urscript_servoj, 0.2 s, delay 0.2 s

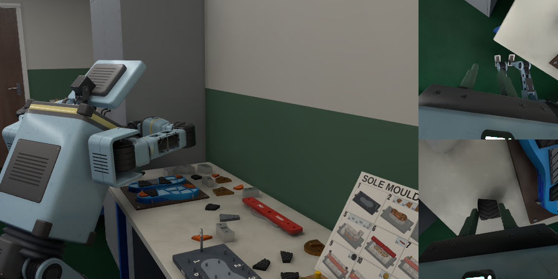R joints 124 10 -91 96 93 -89 -47, 454 25 36, 0 0 -100, -73 -69 1, 45. L joints 136 62 -86 134 108 -97 -123, 362 250 124, 0 0 -100, -28 -96 0, 44. Torso joints 359. Base. Camera -918 -1251 584, 82 53 -21, 54 -84 -1
servoj([2.1556, 0.1718, -1.5967, 1.6782, 1.6255, -1.5510, -0.8235]) # right
rq_move(151) # right
servoj([2.3705, 1.0897, -1.4967, 2.3407, 1.8773, -1.6998, -2.1503]) # left
rq_move(154) # left
set_torso([0.359])
set_base([0.000, 0.000, 0.0000])

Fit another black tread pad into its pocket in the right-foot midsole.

servoj([2.2667, 0.3331, -1.5662, 1.8370, 1.7381, -1.5936, -0.3848]) # right
rq_move(162) # right
servoj([2.3810, 1.0881, -1.4891, 2.3381, 1.8882, -1.7072, -2.1486]) # left
set_torso([0.355])
set_base([0.000, 0.000, -0.0003])
